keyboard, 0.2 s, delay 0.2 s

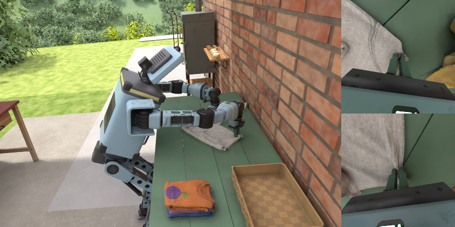R 362 923 1441, 1 100 -1, 78 0 63, 7. L 261 923 1693, 1 100 0, 77 -1 64, 8. Base. Camera 1717, -4 45 89, 100 9 0

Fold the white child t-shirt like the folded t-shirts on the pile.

R> a1 x3 L> a1 r1 s1 x3
